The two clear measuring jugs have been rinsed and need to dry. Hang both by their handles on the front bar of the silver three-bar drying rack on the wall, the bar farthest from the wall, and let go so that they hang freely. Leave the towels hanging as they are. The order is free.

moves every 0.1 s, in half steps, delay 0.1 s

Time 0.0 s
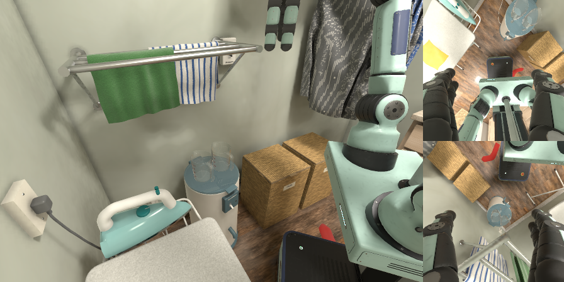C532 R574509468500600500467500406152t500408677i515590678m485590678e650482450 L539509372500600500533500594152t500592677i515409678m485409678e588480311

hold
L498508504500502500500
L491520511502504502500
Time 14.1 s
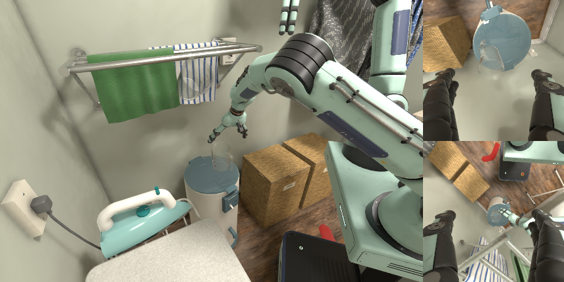C532 R574509468500600500467500406152t500408677i515590678m485590678e650482450 L515626457483591537407497463152t500592676i515409678m485410678e541525351

L476576564
L482556544
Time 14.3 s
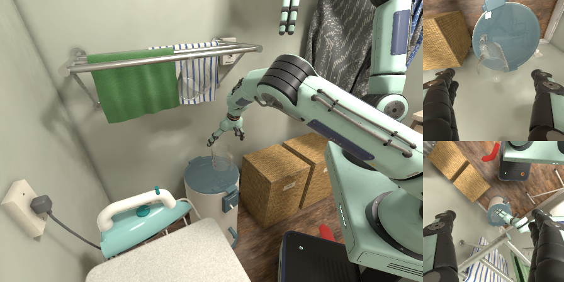C532 R574509468500600500467500406152t500408677i515590678m485590678e650482450 L513635465484591538408500462152t500592676i515409678m485410678e540535359

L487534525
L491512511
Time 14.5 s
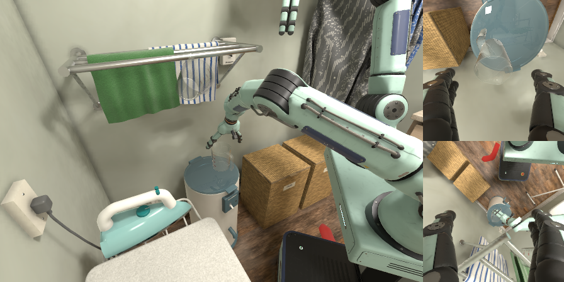C532 R574509468500600500467500406152t500408677i515590678m485590678e650482450 L511642470484591538408500462152t500592676i515409678m485410678e539542364

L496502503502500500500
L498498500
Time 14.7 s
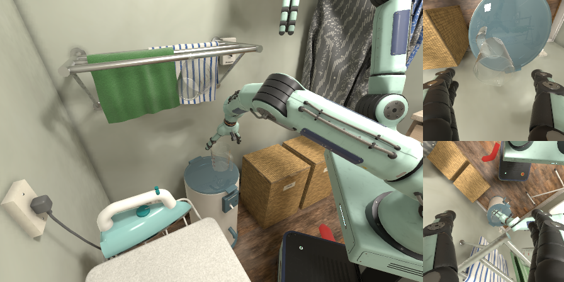C532 R574509468500600500467500406152t500408677i515590678m485590678e650482450 L510644471484591538408500462152t500592676i515409678m485410678e539544366

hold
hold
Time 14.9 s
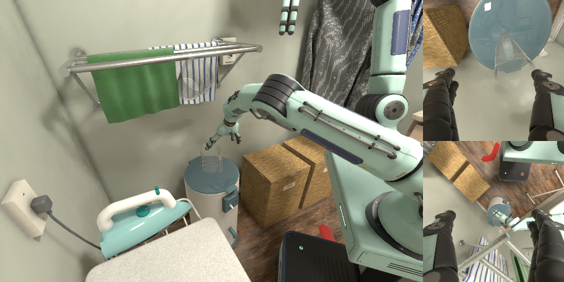C532 R574509468500600500467500406152t500408677i515590678m485590678e650482450 L510644471484591539408500462152t500592676i515409678m485410678e539544366

L488498497500496500500
L472498495500492500500
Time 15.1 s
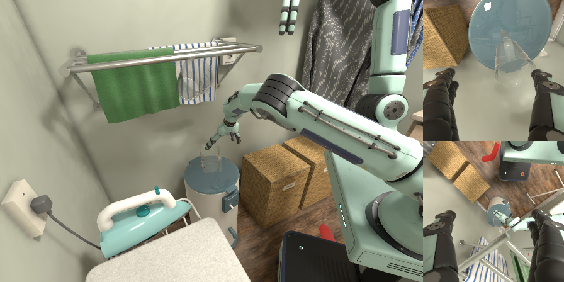C532 R574509468500600500467500406152t500408677i515590678m485590678e650482450 L510644471484591539408500462152t500592676i515409678m485410678e539544365

L453498490500488500500
L441498487500484500500
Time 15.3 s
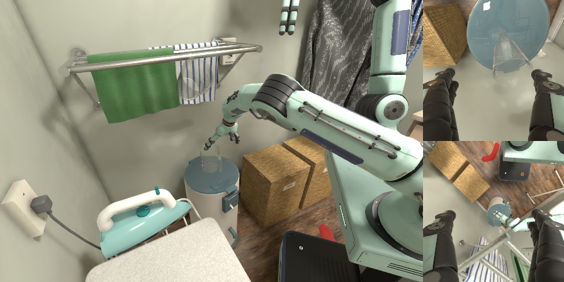C532 R574509468500600500467500406152t500408677i515590678m485590678e650482450 L507644471483591538409500459152t500592676i515409678m485410678e539544365

L447498487500484500500
L467498492502490500500
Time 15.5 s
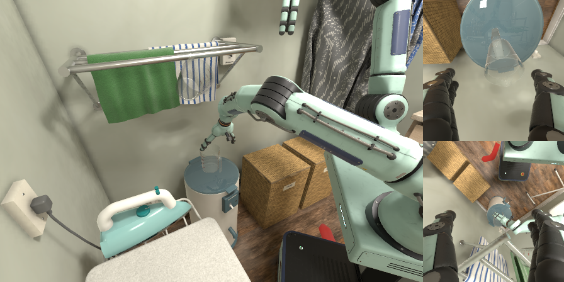C532 R574509468500600500467500406152t500408677i515590678m485590678e650482450 L501644469481591537411500454152t500592676i515409678m485410678e538546365

L484498496
L494498499500498502500
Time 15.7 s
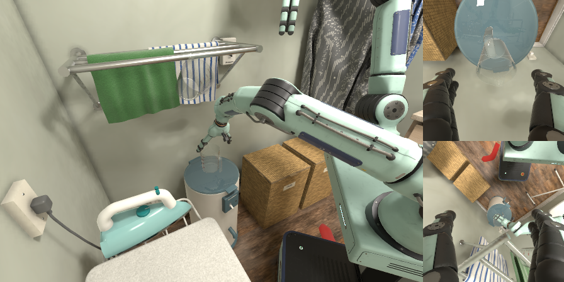C532 R574509468500600500467500406152t500408677i515590678m485590678e650482450 L497643468479591537413501450152t500592676i515409678m485410678e538547365

hold
hold
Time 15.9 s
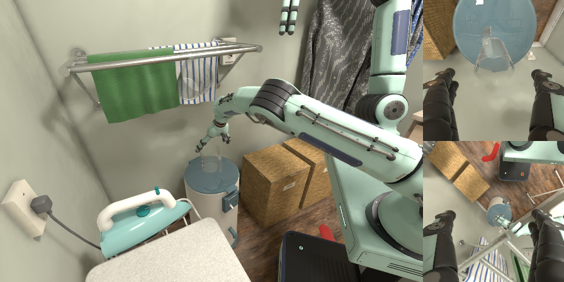C532 R574509468500600500467500406152t500408677i515590678m485590678e650482450 L496643468479591537414500450152t500592676i515409678m485410678e538546365

L497526512t500498500i500502500m500502500
L489552521t500494500i500506500m500505500
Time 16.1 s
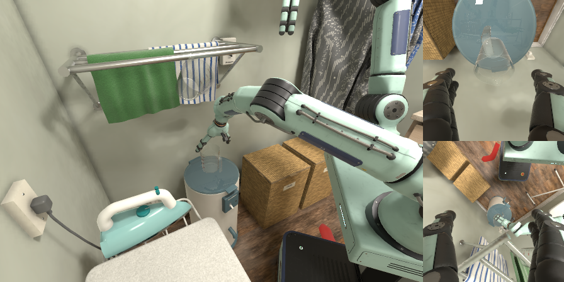C532 R574509468500600500467500406152t500408677i515590678m485590678e650482450 L496643468478591536414500449152t500592676i515409678m485410678e538546365

L487566527t500491500i500508500m500508500
L485562526t500490500i500510500m500509500
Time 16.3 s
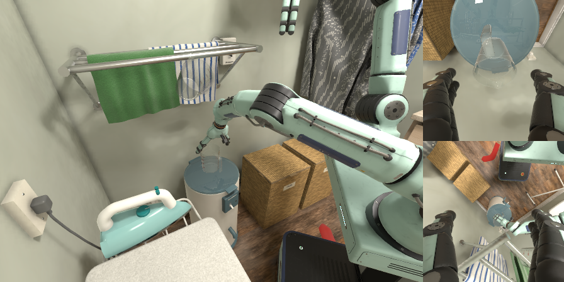C532 R574509468500600500467500406152t500408677i515590678m485590678e650482450 L495649471479591536414500449152t500589677i515412679m485412678e538552368

L487556523t500490500i500510500m500510500
L488544517t500491500i500510499m500510499
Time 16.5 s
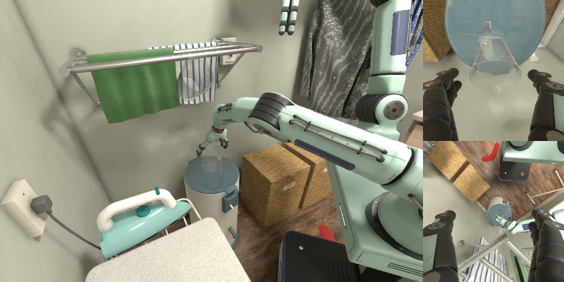C532 R574509468500600500467500406152t500408677i515590678m485590678e650482450 L494656474479591536414500449142t500583677i515419679m485418679e539559372

L490530513t500493500i500510499m500510499
L495520507t500495500i500510500m500510500
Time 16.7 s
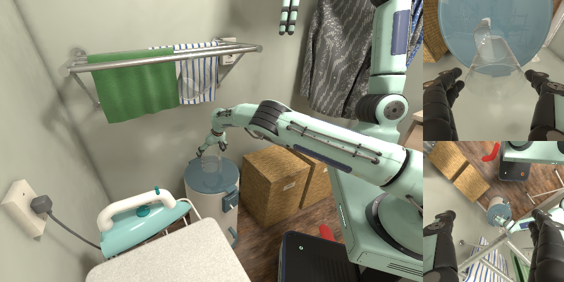C532 R574509468500600500467500406152t500408677i515590678m485590678e650482450 L493661475479591536414500450128t500576677i515426679m485425679e540565374

L500510504t500495500i500510500m500510500
Lt500493500i500510500m500511500
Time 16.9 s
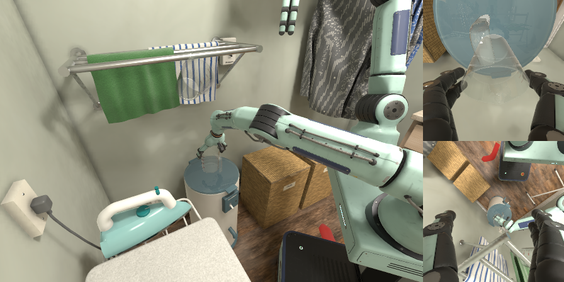C532 R574509468500600500467500406152t500408677i515590678m485590678e650482450 L492663476479591536414500449119t500573677i515432678m485431678e540567375

Lt500495500i500504500m500505500
Lt500502500i500499500m500501500
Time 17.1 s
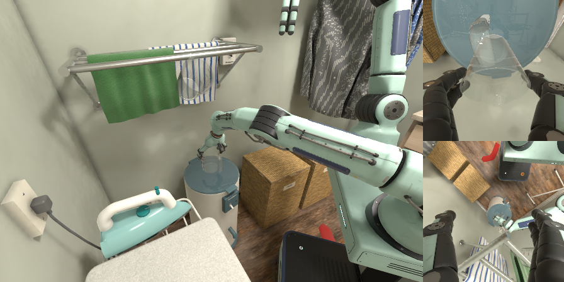C532 R574509468500600500467500406152t500408677i515590678m485590678e650482450 L492663477478591536414500449110t500570677i515437678m485437678e541568376

Lt500494501i500506500m500507500
Lt500484501i500514500m500514500
Lt500476501i500518500m500519500
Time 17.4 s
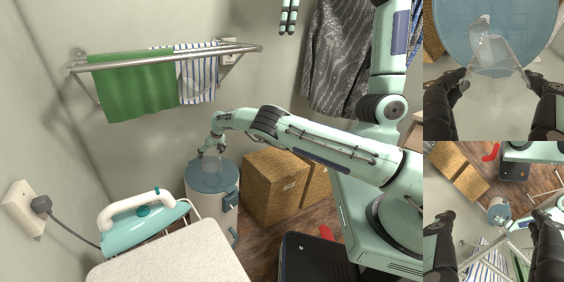C532 R574509468500600500467500406152t500408677i515590678m485590678e650482450 L492663477478591536414500449111t500571677i515437678m485437678e540568376

Lt500478501i500518500
Lt500476500i500522499m500523499
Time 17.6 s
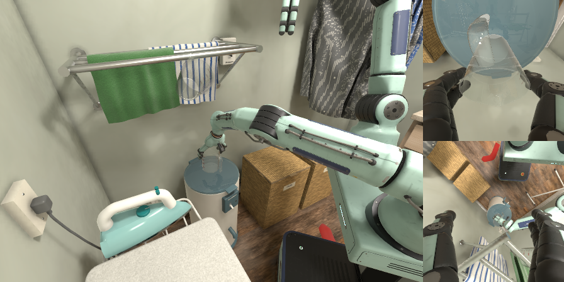C532 R574509468500600500467500406152t500408677i515590678m485590678e650482450 L492663477478591537414500449107t500567677i515438678m485438678e540568376

hold
L500498498t500477500
L500490496
L503480490
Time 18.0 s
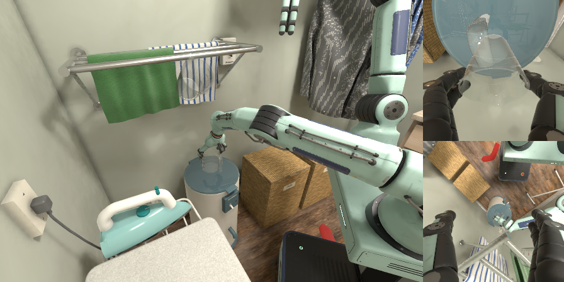C532 R574509468500600500467500406152t500408677i515590678m485590678e650482450 L492663477478591536414500449107t500567677i515438678m485437678e540567375

L513458477500494498500e485452472
L521438460503488494500e481422455
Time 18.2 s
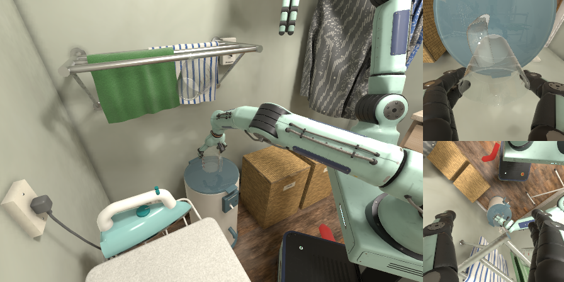C532 R574509468500600500467500406152t500408677i515590678m485590678e650482450 L492662476478590537414500449107t500567677i515438678m485437678e540565374

L527422445507478489500e483398439
L534418436508470485500e487398430
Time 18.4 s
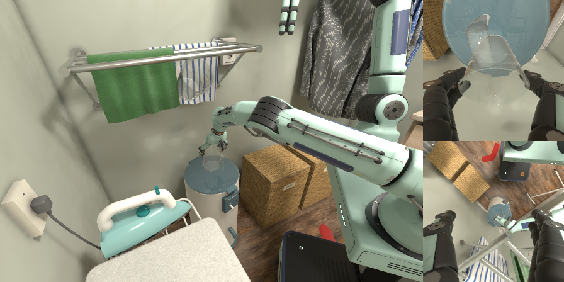C532 R574510468500600500467500406152t500408677i515590678m485590678e650482451 L494655472478590537416502446107t500567677i515438678m485437678e538557370

L539414432511460479500
L541410428513450475500
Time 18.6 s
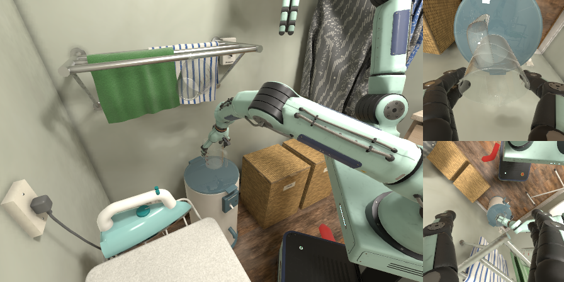C532 R574509468500600500467500406152t500408677i515590678m485590678e650482450 L498647465478590537423508437107t500567677i515438678m485438678e536546362

L543406427516442472500
L543406429518438468500
